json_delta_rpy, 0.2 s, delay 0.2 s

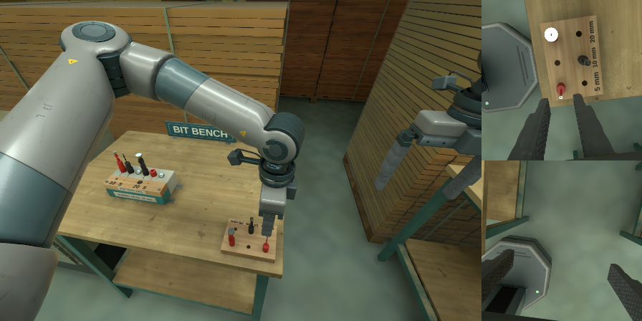R 499 -304 279, 0 0 -100, 0 -100 0, 128. L 434 -1 155, 0 1 -100, 100 0 0, 32. Base. Camera 140 12 602, 76 14 -64, 18 -98 0

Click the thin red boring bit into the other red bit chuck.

{"right": {"position": {"x": 0.1, "y": 0.4, "z": 0.1}}, "left": {"position": {"x": 0.0, "y": 0.3, "z": 0.0}}}
